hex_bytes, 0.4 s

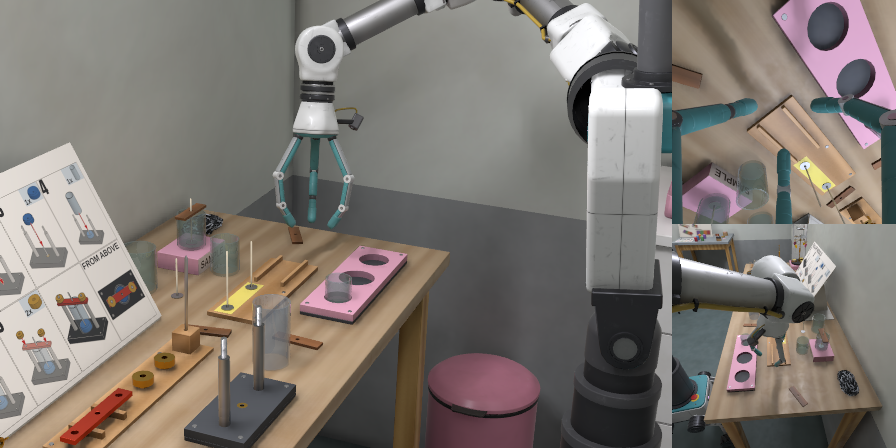R -23 670 1756, -2 97 -22, 1 -22 -97, 63, tips 0 -38 199, 33 19 199, -33 19 199. Base. Camera 755, 1 36 93, 100 -3 0

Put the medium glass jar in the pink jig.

6168CB78C927841759A28800800800800800800800800800800800800
